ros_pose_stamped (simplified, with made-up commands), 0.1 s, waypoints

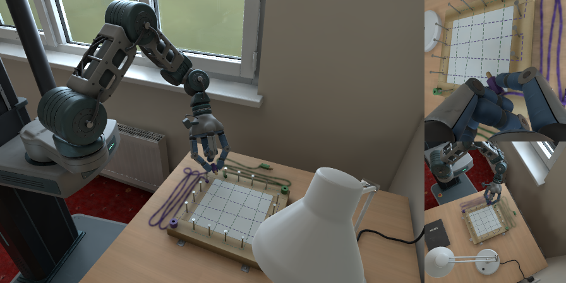R 499 127 92, 34 -53 -78, -43 65 -63, 0, tips 0 21 128, 14 0 156, 0 -19 96, -17 0 157. Base. Camera 670 -543 665, -21 79 -57, 97 25 0
pose: {position: {x: 0.4991, y: 0.1269, z: 0.0923}, orientation: {x: -0.273, y: 0.903, z: -0.320, w: 0.093}}
gripper: {position: 0.0000}
thumb: {thumb_x: 0.0000, thumb_y: 0.0212, thumb_z: 0.1282}
index: {index_x: 0.0143, index_y: 0.0000, index_z: 0.1560}
middle: {middle_x: 0.0000, middle_y: -0.0186, middle_z: 0.0958}
ring: {ring_x: -0.0170, ring_y: 0.0000, ring_z: 0.1568}
base: {forward: 0.0000, left: 0.0000, turn_left: 0.000}

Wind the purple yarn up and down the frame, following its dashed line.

pose: {position: {x: 0.5784, y: 0.1142, z: 0.0922}, orientation: {x: -0.269, y: 0.904, z: -0.319, w: 0.095}}
thumb: {thumb_x: 0.0000, thumb_y: 0.0288, thumb_z: 0.1205}
index: {index_x: 0.0023, index_y: 0.0000, index_z: 0.1500}
middle: {middle_x: 0.0000, middle_y: -0.0236, middle_z: 0.0961}
ring: {ring_x: -0.0040, ring_y: 0.0010, ring_z: 0.1501}
base: {forward: 0.0003, left: 0.0000, turn_left: 0.000}
